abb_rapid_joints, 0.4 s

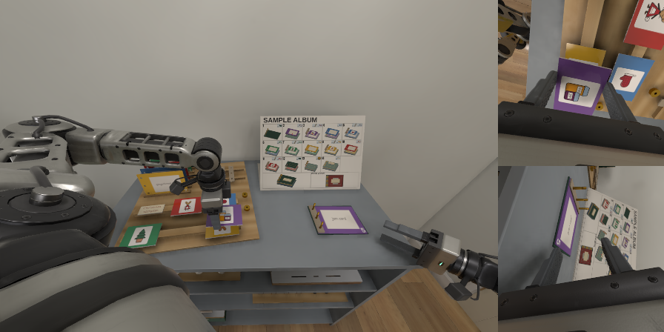R joints 74 27 -123 45 25 64 130, 563 -98 63, 14 97 -22, -19 25 95, 62. L joints 52 84 -67 133 77 -82 2, 294 317 93, 0 0 -100, 72 69 0, 73. Torso joints 467. Base. Camera 108 53 504, 63 49 -60, 62 -79 0
T_ROB_R: MoveAbsJ [73.9,26.9,-123.5,45.2,24.7,63.7,130.0], vmax, fine, tool0;
T_ROB_R: g_MoveTo 62.4;
T_ROB_L: MoveAbsJ [51.8,84.4,-66.6,132.7,77.5,-82.1,2.2], vmax, fine, tool0;
T_ROB_L: g_MoveTo 73.2;
Set_torso [467.0];
Set_base [0.0,0.0,0.0];

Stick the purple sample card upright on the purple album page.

T_ROB_R: MoveAbsJ [73.9,26.9,-123.4,45.1,24.7,63.8,129.9], vmax, fine, tool0;
T_ROB_L: MoveAbsJ [61.4,59.5,-68.8,120.0,75.5,-94.1,9.7], vmax, fine, tool0;
T_ROB_L: g_MoveTo 69.3;
